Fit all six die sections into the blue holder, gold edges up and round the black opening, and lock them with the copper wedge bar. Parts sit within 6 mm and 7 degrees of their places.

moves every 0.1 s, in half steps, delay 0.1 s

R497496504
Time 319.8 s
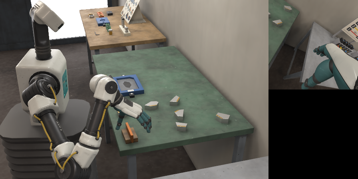C529 R495683493500600500600500499096t515488623i521606624m504606625r487607622l472604602e445690443

hold
Ri501500500r500489501l500498501
Ri502500500m501500500r500458494l502476507
Rm502500500r502437467l506446496
Rm502500500r503452448l507440467
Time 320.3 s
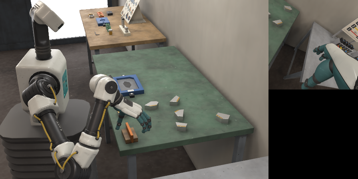C529 R495683493500600500600500500096t515488623i523605624m505606625r487574619l473587608e445690443

Ri501500500l505464455
Rl501491467
Rl500501486
Rr500500498l500501496
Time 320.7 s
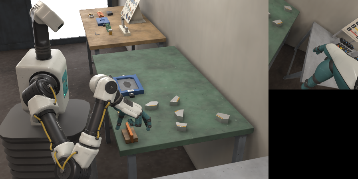C529 R495683493500600500600500499096t515488623i524605624m506606625r490540571l479538564e445690443

R500492502r500500496l500501497
R500482502e493482495
R497466504e488468496
R497452504e486454498
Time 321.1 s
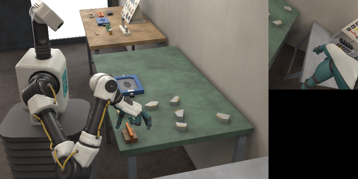C529 R496681493500600500600500500096t515488623i524605624m506606625r490540567l478539560e445689444

R497446504e490450499
R497440504e496448499
R499444504e494450499
R500450502e490454499
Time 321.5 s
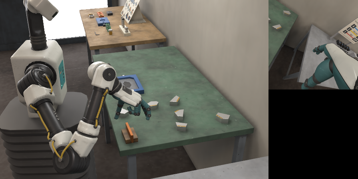C529 R495669493500600501600500500096t515488623i524605624m506606625r490540567l478539560e445679445

R500454502e488454496
R499454504e490454497
R499452504e490454497
R499452504e490454497
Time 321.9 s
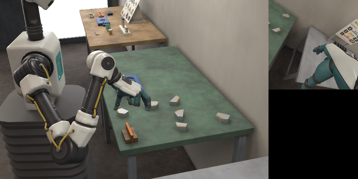C529 R495660492500600501600500500096t515488623i524605624m506606625r490540567l478539560e444669446

R499452504e490454497
R499458504e487456494
R499470504e481462491
R499484504
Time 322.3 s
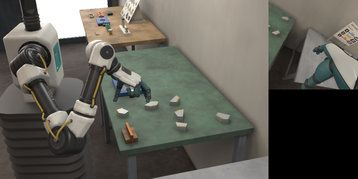C529 R495651493500600501600500500096t515488623i524605624m506606625r490540567l478539560e444660447

hold
R500500502
hold
hold
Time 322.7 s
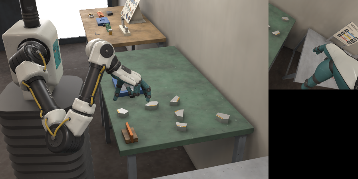C529 R495650492500600500600500500096t515488623i524605624m506606625r490540567l478539560e442658446

hold
B500500503
B501501509
B501502517
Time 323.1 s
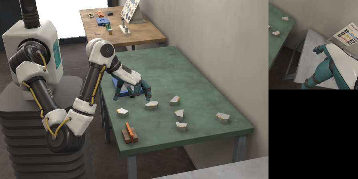C529 R496650493500600500600500500096t515488623i524605624m506606625r490540567l478539560e443658446

B502503525
B503504534
B503505542
B504506550
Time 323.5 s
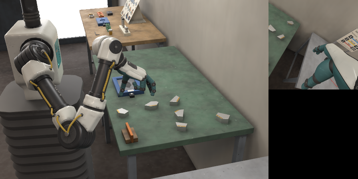C529 R501650503500600501600500509096t515488623i524605624m506606625r490540567l478539560e451658451

B504506556
R499496504 B505507562
B505508567
B505508572
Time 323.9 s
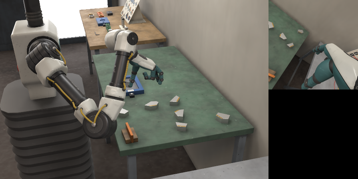C529 R510650524500600500597500525096t515488623i524605624m506606625r490540567l478539560e468658464

B505509577
B506509579
B506509581
B506510584
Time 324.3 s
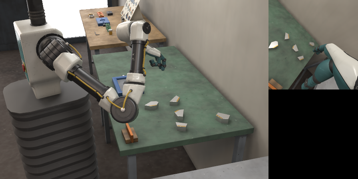C529 R516650554500600500588500547096t515488623i524605624m506606625r490540567l478539560e489658485

B506510583
B506510584
B506510583
B506509581
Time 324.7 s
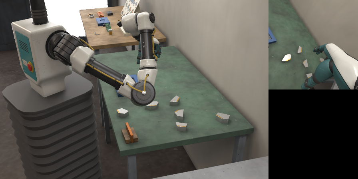C529 R514650587500600500574500567096t515488623i524605624m506606625r490540567l478539560e505658514

B506509578
B506509575
B505508571
B504507564
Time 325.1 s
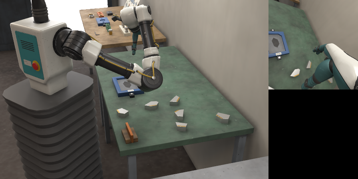C529 R505650616500600500556500583096t515488623i524605624m506606625r490540567l478539560e513658543

B504507560
B504506552
B504505546
B503504538
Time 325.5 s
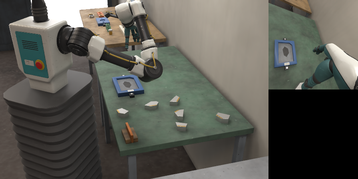C529 R494650636500600500542500591096t515488623i524605624m506606625r490540567l478539560e515658567

B502504531
B502503522
B501501514
hold
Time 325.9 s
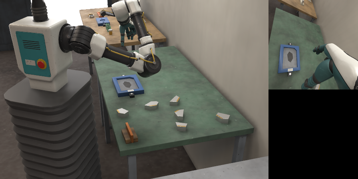C529 R488650645500600500534500594096t515488623i524605624m506606625r490540567l478539560e514658579

hold
hold
hold
hold
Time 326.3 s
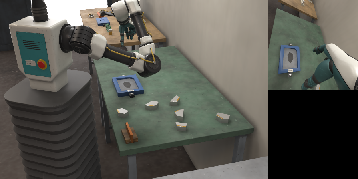C529 R488650645499600500533500594096t515488623i524605624m506606625r490540567l478539560e514658580

hold
hold
R494498499500498502500
R492500501502496502500
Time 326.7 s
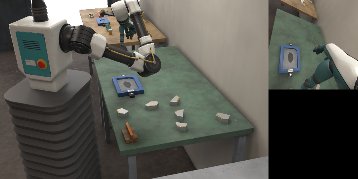C529 R487650645499600500533500594096t515488623i524605624m506606625r490540567l478539560e514658580

R488500500501494504500
R482500502501492506500
R478502501503490508500
R476504501503488510500
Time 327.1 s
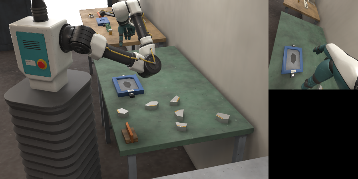C529 R485651645495600501528500596096t515488623i524605624m506606625r490540567l478539560e514658579

R472502500502486512500
R468500500504484515500
R464500497506484517500
R460500497505484521500
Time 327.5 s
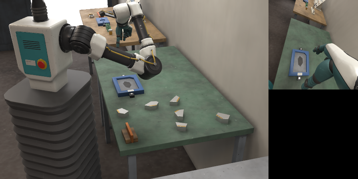C529 R479652645486599502518500598096t515488623i524605624m506606625r490540567l478539560e514659576

R454496496505482523500
R452492494504482527500
R451488491506482531500
R449482491505484535500
